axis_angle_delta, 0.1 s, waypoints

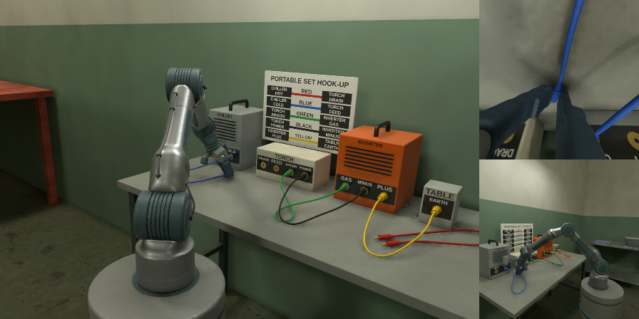R 708 208 871, 49 -19 -85, 51 85 10, 12. Base. Camera -656 -577 1405, 84 45 -29, 48 -88 2

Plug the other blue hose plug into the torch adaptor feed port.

position: 0.5 -0.8 3.7; rotation: 0.06 0.40 0.92 0.6; gripper: 0.0
base: 0.0 0.0 0.0
